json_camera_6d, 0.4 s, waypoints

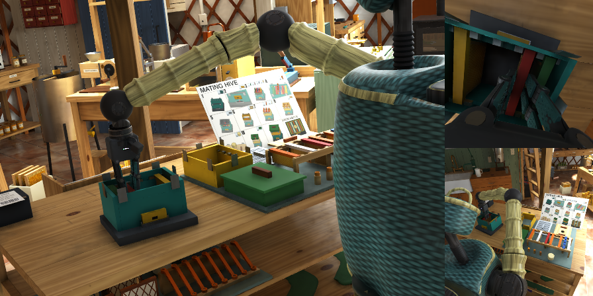R -259 108 1642, 10 95 28, -89 21 -39, 22. Base. Camera 654, -10 -95 -28
{"arm": {"position": [-0.259, 0.108, 1.642], "rotation": [0.436, 0.213, -0.875, -0.894, 0.211, -0.394], "gripper": 0.022}, "base": [0.000, 0.000, 0.000]}

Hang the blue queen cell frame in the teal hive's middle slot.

{"arm": {"position": [-0.258, 0.067, 1.634], "rotation": [0.436, 0.215, -0.874, -0.894, 0.211, -0.394], "gripper": 0.022}, "base": [0.000, 0.000, 0.000]}
